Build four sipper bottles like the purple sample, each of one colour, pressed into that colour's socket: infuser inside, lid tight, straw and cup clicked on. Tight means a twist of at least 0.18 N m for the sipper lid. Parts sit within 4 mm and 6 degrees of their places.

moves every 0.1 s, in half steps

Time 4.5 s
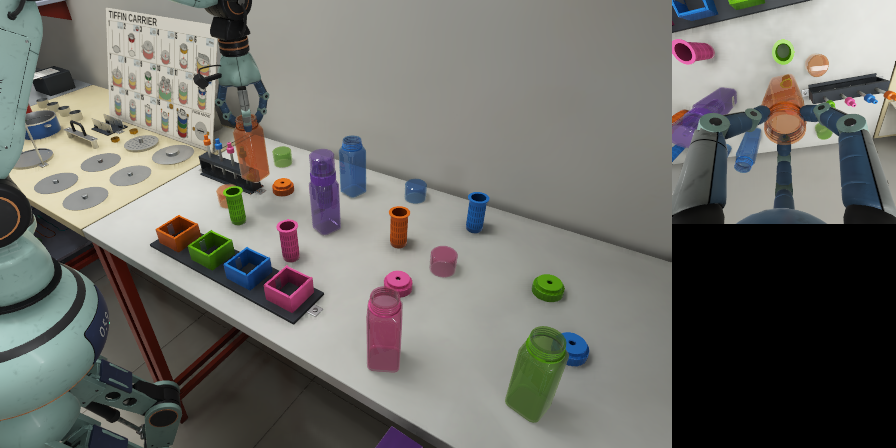C536 R443605500500600500475500597039t500474645i524515646m476514646e386516439

R434452451500504500500
R423484444
R417508441498502502500
R417524441498504502500i470480481
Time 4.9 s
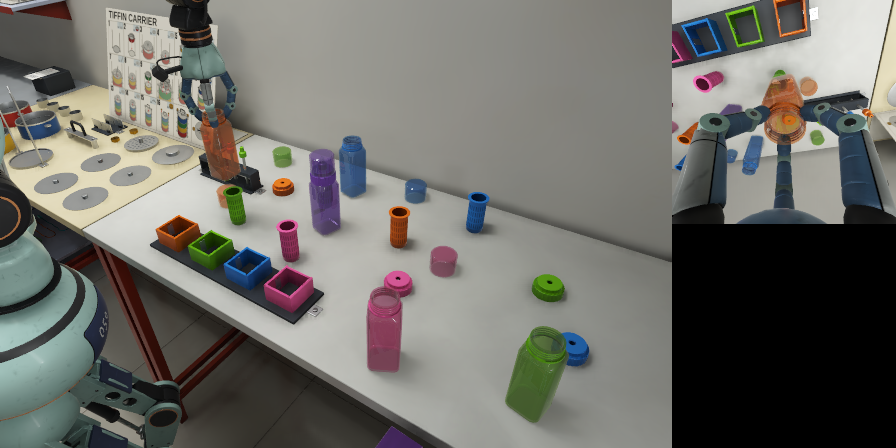C536 R427599489501600501477500597039t500474645i524515646m476514646e373509425

R419532441
R419536443498502502500
R421540442498502502500
R430544449500504502500
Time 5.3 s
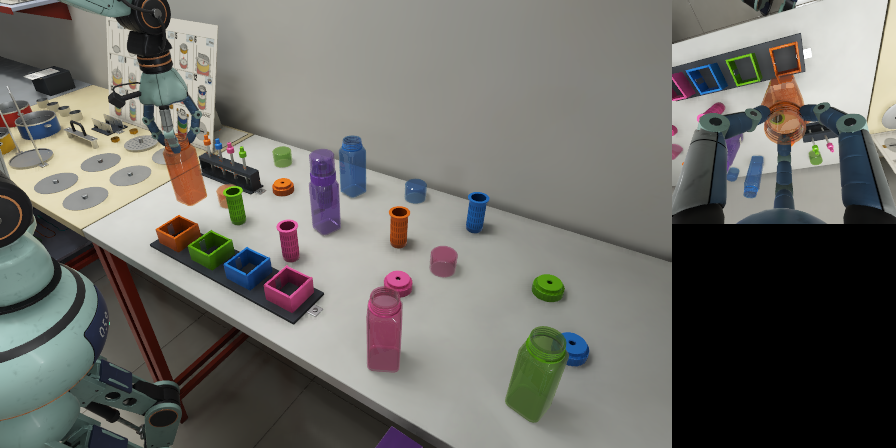C536 R409607476500600500480500598039t500474646i524514646m476514645e362506413

R445542460
R465530476
R487512489498502500500
R498502498
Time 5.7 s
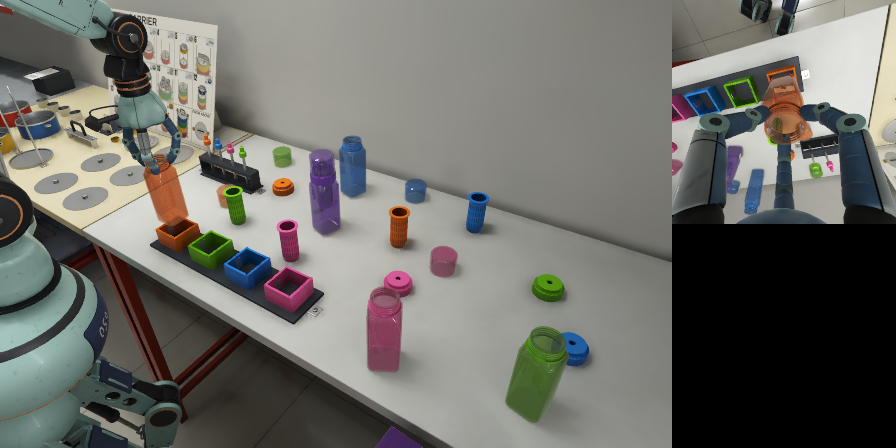C536 R401614470500600500481500598039t500474646i524514646m476514645e358505409

hold
hold
R500506500500498502500
R502520502
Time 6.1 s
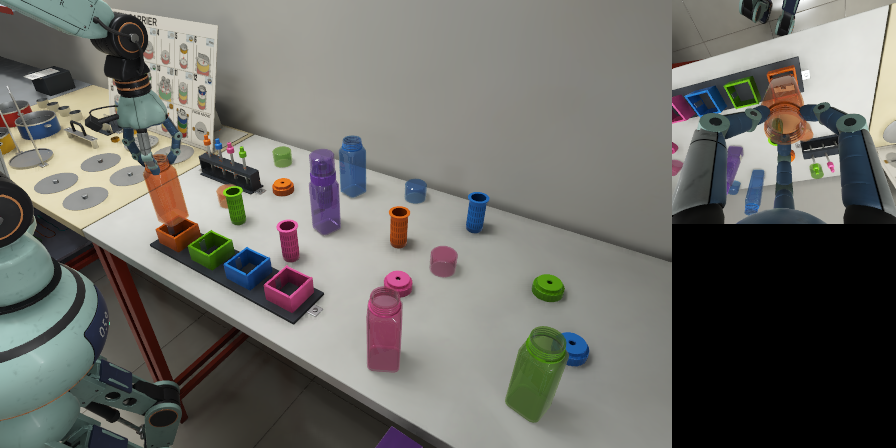C536 R401614470500600500481500598039t500474646i524514646m476514645e358505409

R502528502500498502500
R502530502500498500500
R500534500
R500542498
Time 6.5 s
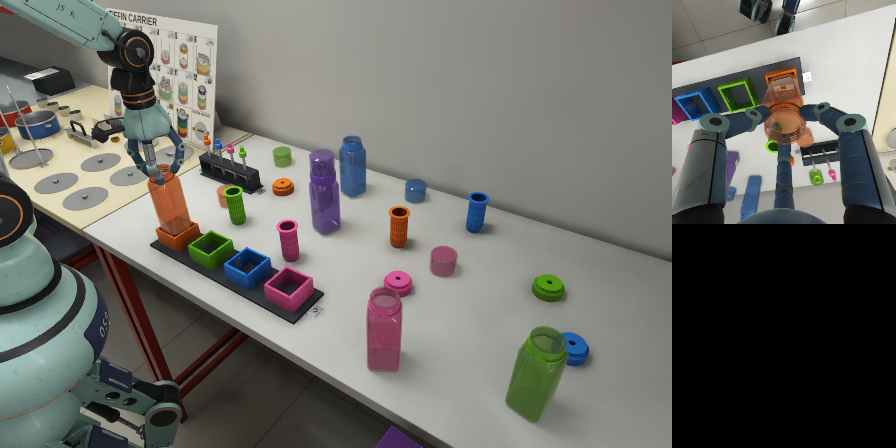C536 R402621470499600500480500598039t500474646i524514646m476514645e362506413

R500544500
R500538500
R500530500
R500524498
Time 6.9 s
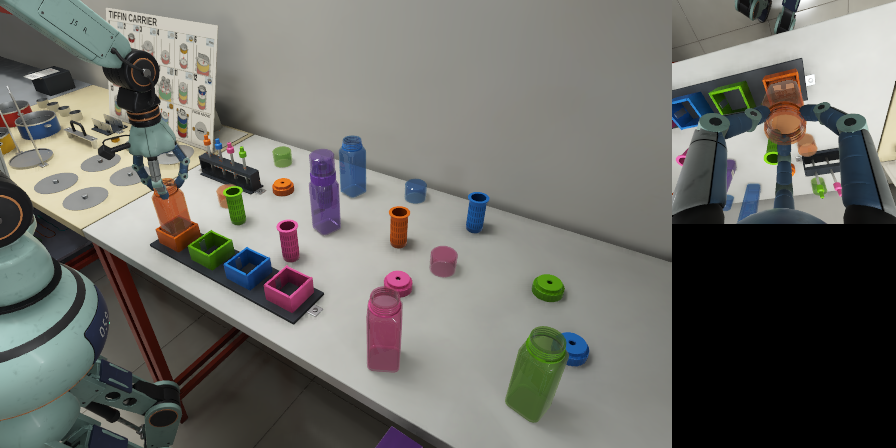C536 R402629470499600500480500598039t500474645i525514646m477514645e366506418

R498520498
Ri469482481
hold
hold
R500504500
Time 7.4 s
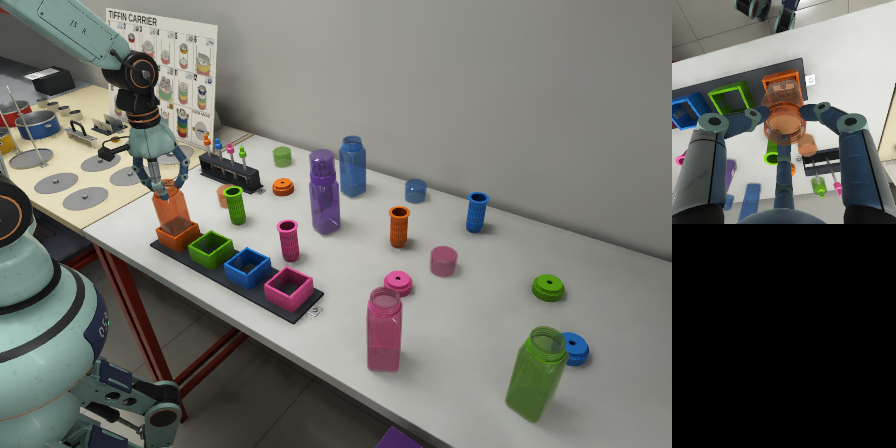C536 R402629470500600501480499598039t500473645i525514645m477514645e366506418

R500494500
R500492500
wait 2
R500498500t500513495i483490493m516491493
Rt500499500i499500500m501500500
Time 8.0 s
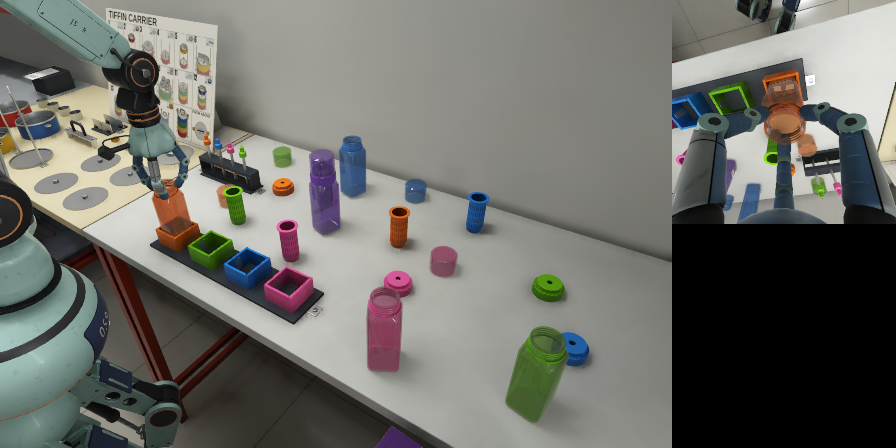C536 R402629470499600500480500598040t500473645i525514646m476514646e365506418

R500472500t500498500i502501500m498501500
R506446495t500496500i503502500m497502500
R529444475t500490500i508505500m491505500
R557460453t500488501i510505501m490506501
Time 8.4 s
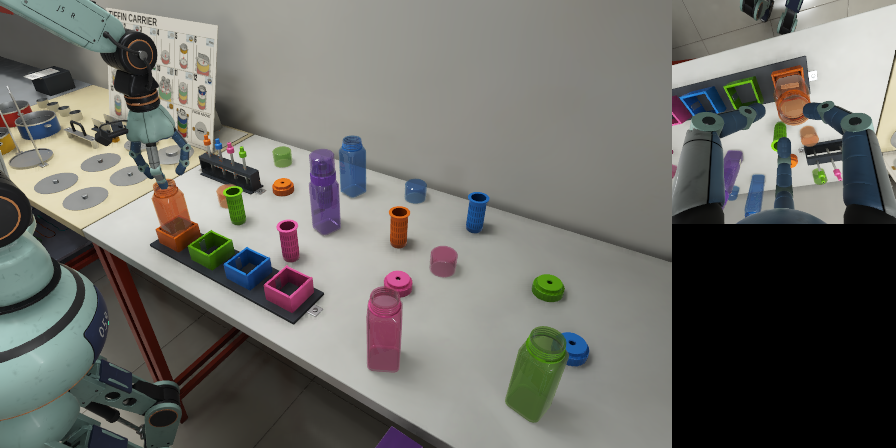C536 R406619466499600501480499598054t500465646i530518646m471517646e361506413

R578474441m492505501
R587484432i504502500m495502500
R587490430
R587492428t500499500
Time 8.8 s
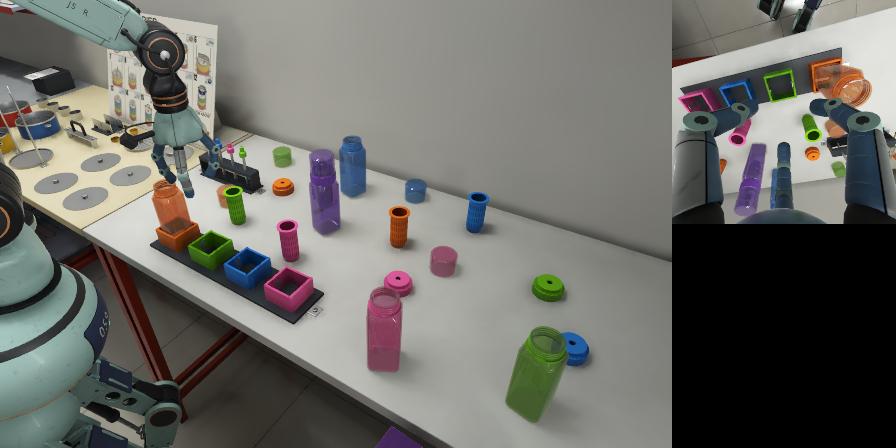C536 R425615452498600501480499598067t500459646i536521647m464520646e361506414

R589496430
R589498430
R588496428
R588496428498500496500
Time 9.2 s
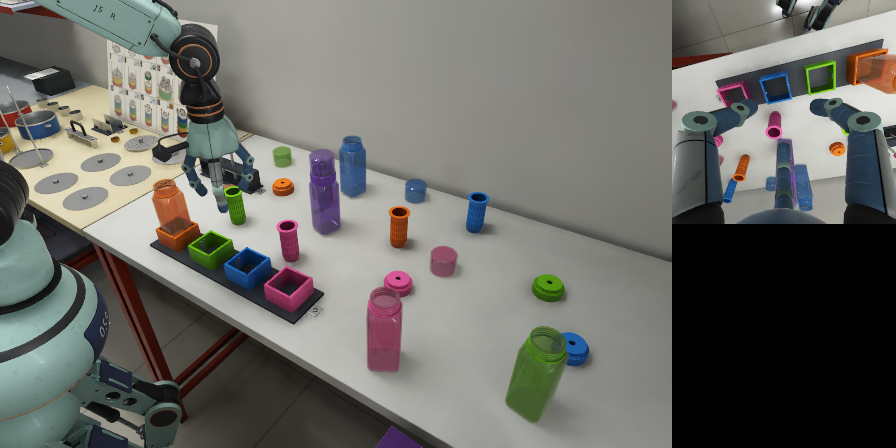C536 R444614437498600501480499598067t500458646i536521647m464520646e370507417

R588498428
R590500427
R591500429
R590502427
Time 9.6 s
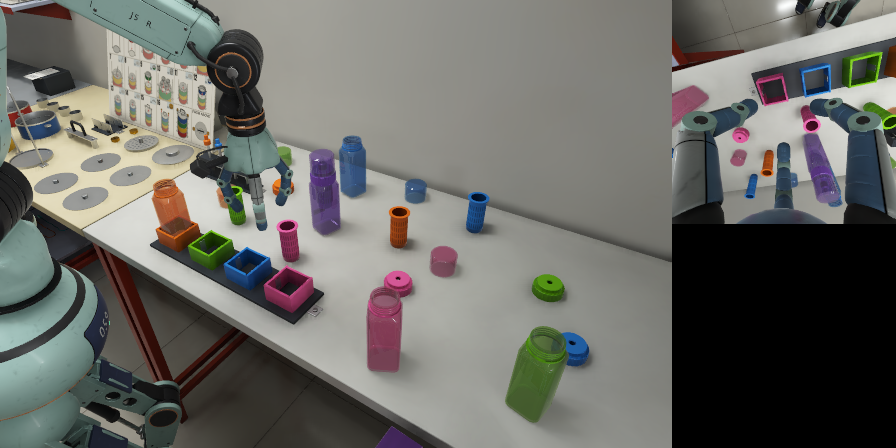C536 R464614422499600500480499598067t500458646i536521647m464520646e384511417

R590502427
R590502427
R588504428500500498500
R588504428
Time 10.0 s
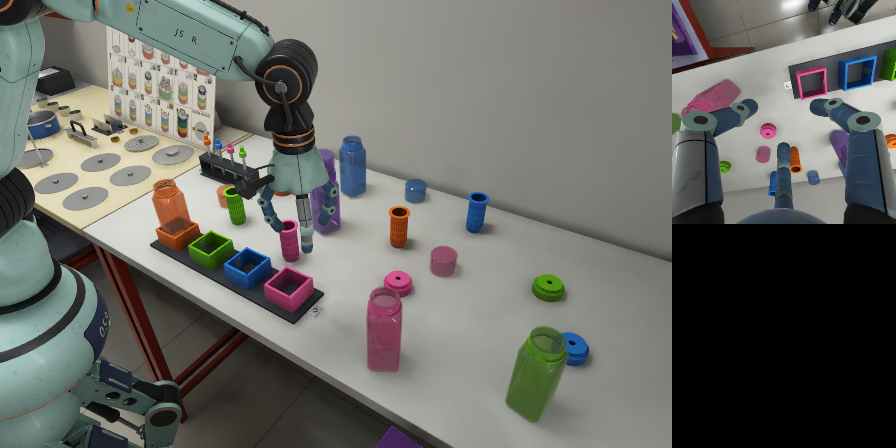C536 R483614406499600501480499598067t500458646i536521647m464520646e400519412

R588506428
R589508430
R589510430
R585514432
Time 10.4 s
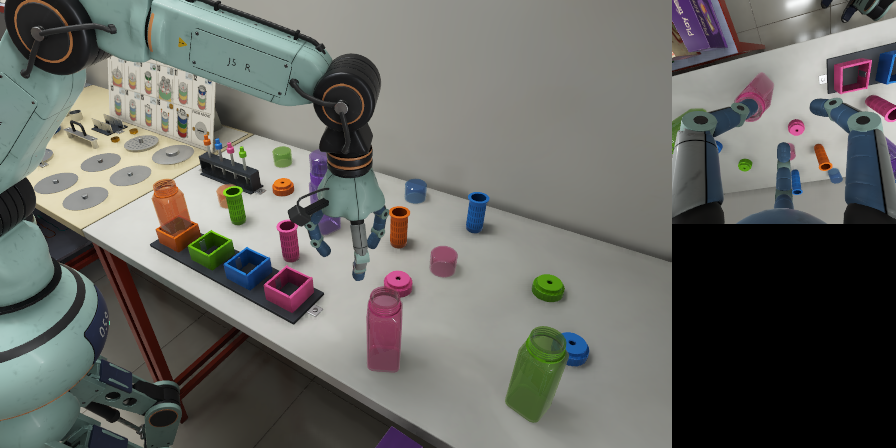C536 R502615391499600501480499598067t500458646i536521647m464520646e417532405

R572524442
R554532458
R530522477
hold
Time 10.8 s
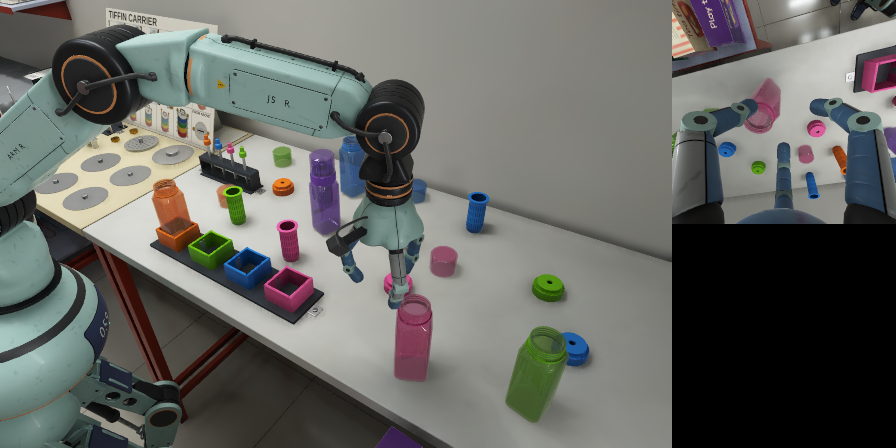C536 R512620383499600501480499598067t500458646i536521647m464520646e427546399

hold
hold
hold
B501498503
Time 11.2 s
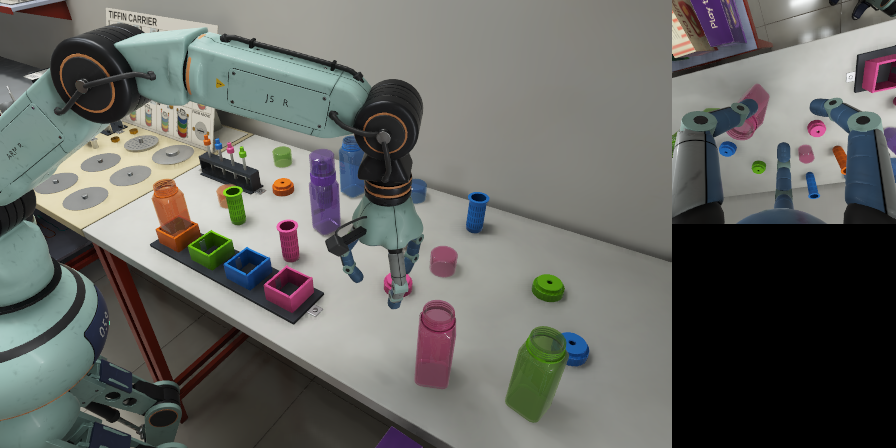C536 R512620384500600500480500598067t500458646i536521647m464520646e427546399

B503494508
B506490513
B508486518
B510482523
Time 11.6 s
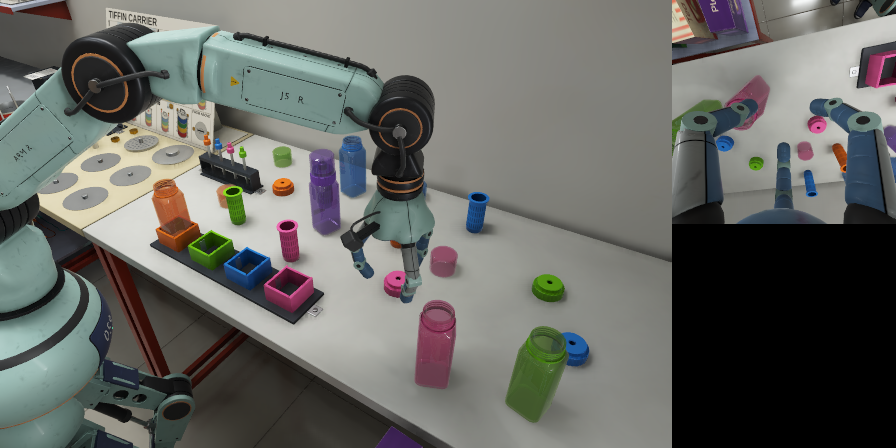C536 R517620387500600500476500597067t500458646i536521647m464520646e431546399

B512478529
B514475533
B516472537
B517470539
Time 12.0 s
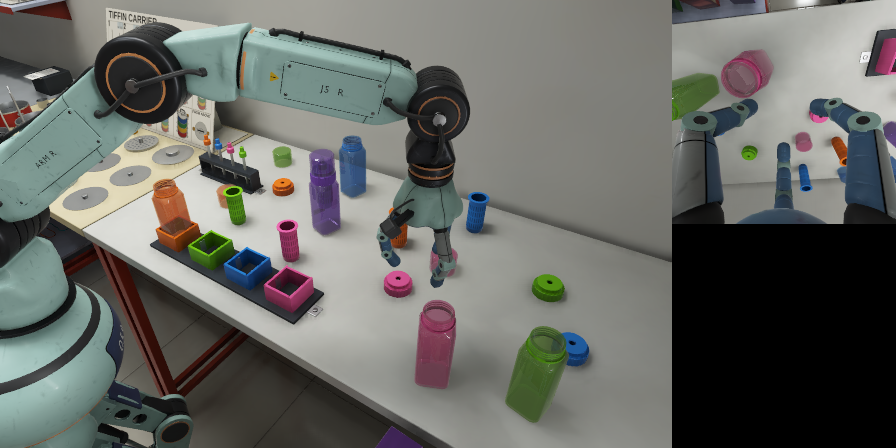C536 R528620394500600500466500594067t500458646i536521647m464520646e441546397

B519468542
B520466545
B521465547
B521464549
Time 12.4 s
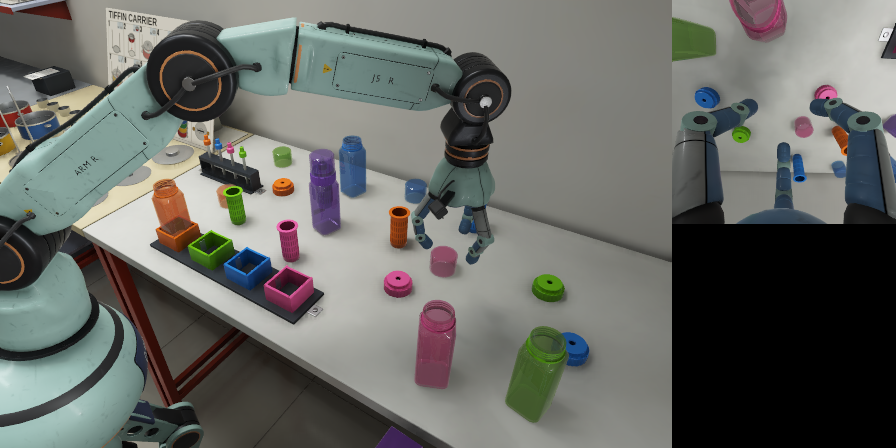C536 R542620406500600500453500588067t500458646i536521647m464520646e455546397

B521463549
B522463550
B522463549
B521464548
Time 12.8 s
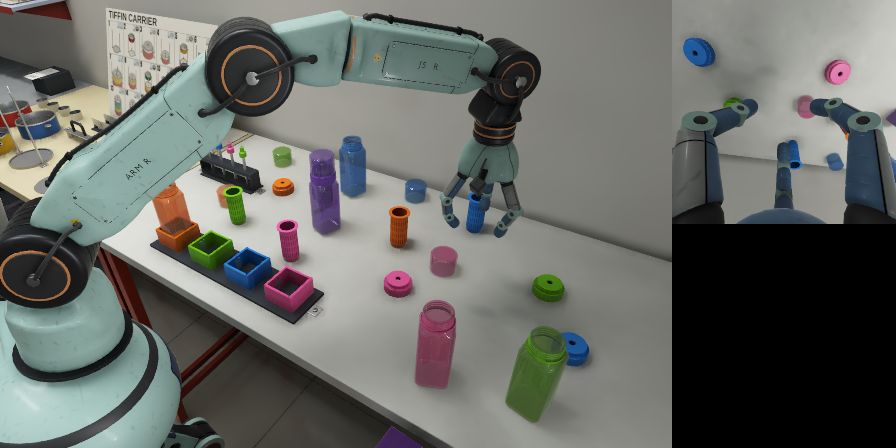C536 R555620422499600500440500580067t500458646i536521647m464520646e470546400

B520466546
B519468544
B518469540
B516471537
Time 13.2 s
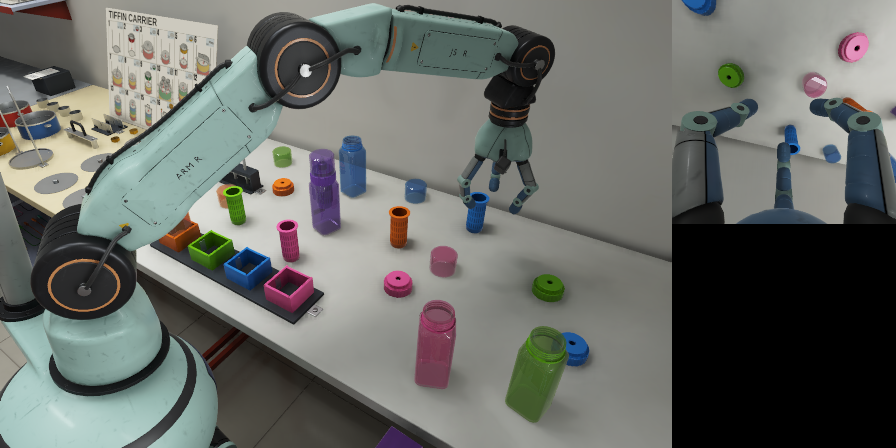C536 R564620436500600500430500572067t500458646i536521647m464520646e483546403

B515475534
B513478529
B510481525
B508485520
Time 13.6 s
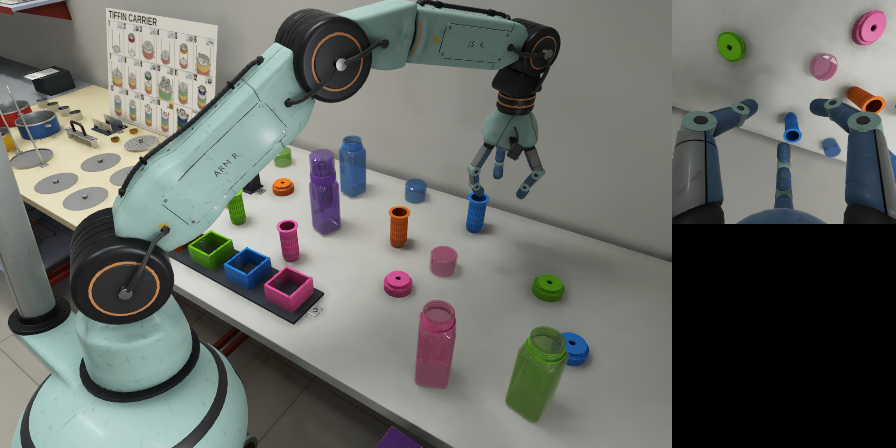C536 R569620447499600500424500566067t500458646i536521647m464520646e492546407

B506489515
B504493509
hold
hold
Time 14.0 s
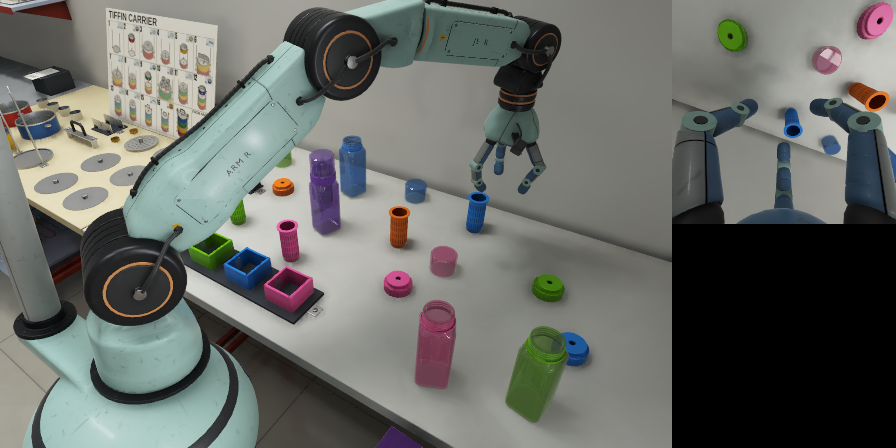C536 R571620450499600500423500564067t500458646i536521647m464520646e495546409

hold
hold
hold
R500484480
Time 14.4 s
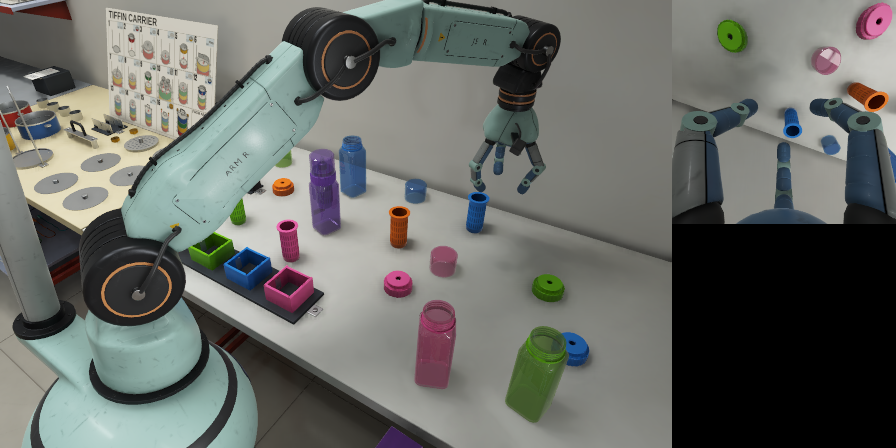C536 R570620449499600500423500564067t500458646i536521647m464520646e494546409

R497468454
R494468426
R492480408
R491488400
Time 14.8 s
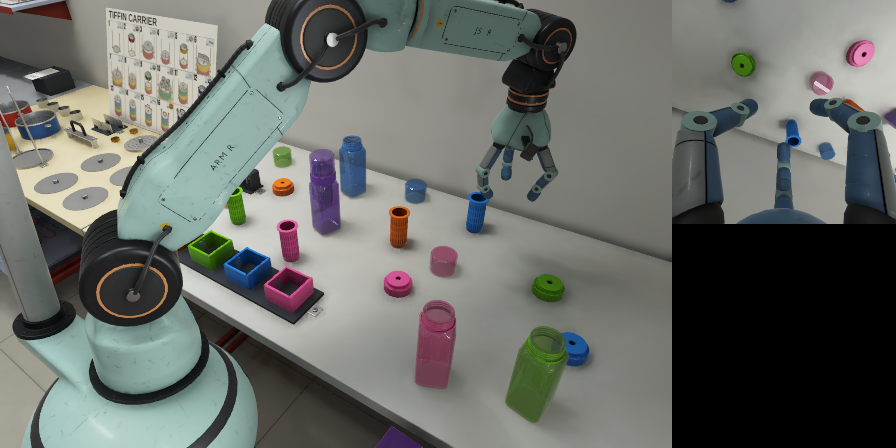C536 R569614432500600500423500564067t500458646i536521647m464520646e491537401

R493492398
R493494400
R493496398
R491498400
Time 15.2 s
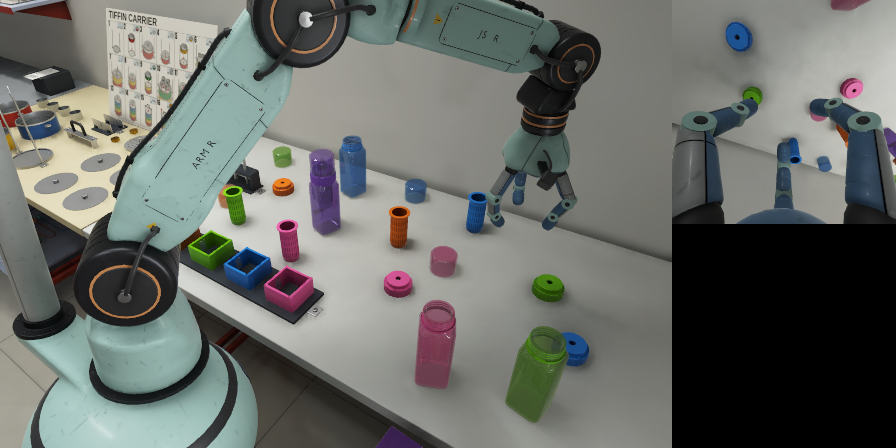C536 R568613410499600501423499564067t500458646i536521647m464520646e487529392

R491498400
R493500398
R493502398
R493504400498500498500
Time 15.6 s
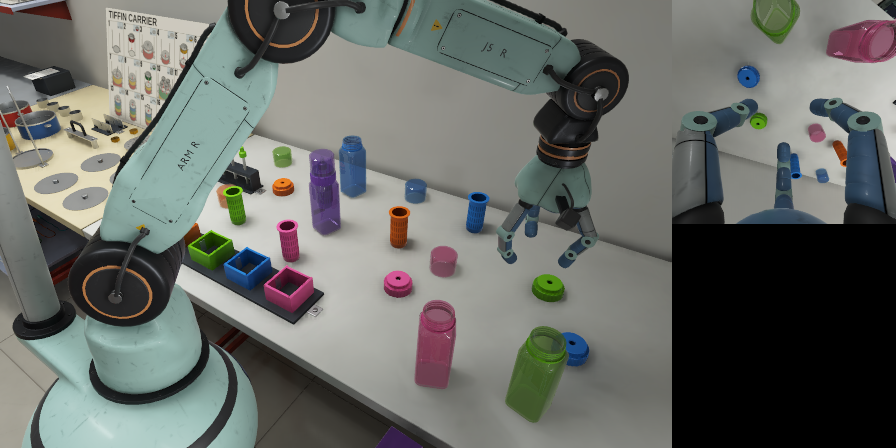C536 R567613388499600500423499564067t500458646i536521647m464520646e484525383

R493506400
R493510402
R493516404
R496526424
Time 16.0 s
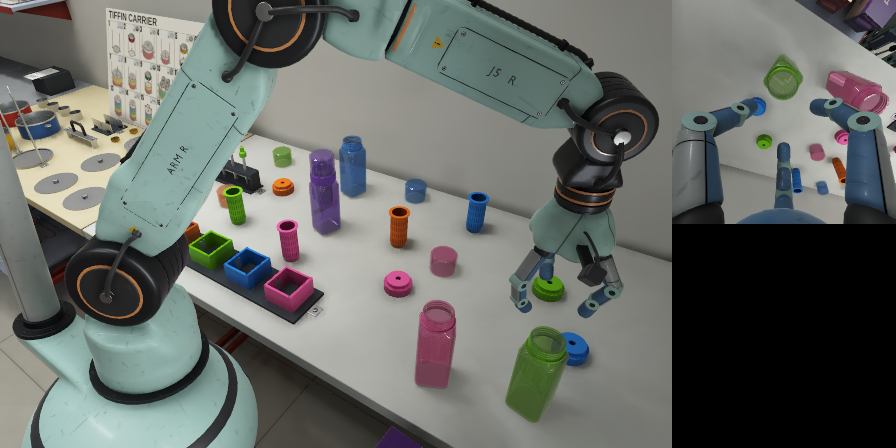C536 R566616367500600500423500564067t500458646i536521647m464520646e483524375

R496532448
R497520472
R499506492
hold
